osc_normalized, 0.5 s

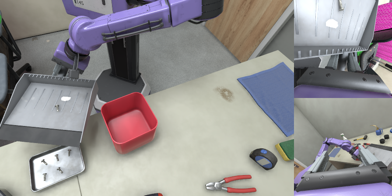R 401 -73 449, 17 98 -7, 92 -18 -36, 94. L 481 73 177, 27 -54 -80, 23 -77 60, 30. Camera 745 466 648, -52 -15 -84, -35 93 5

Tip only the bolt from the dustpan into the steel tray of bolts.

[0.000, 0.000, 0.000, 0.000, 0.000, 0.000, -1.00, 0.001, -0.034, -0.567, 0.001, -0.002, -0.004, 0.99]
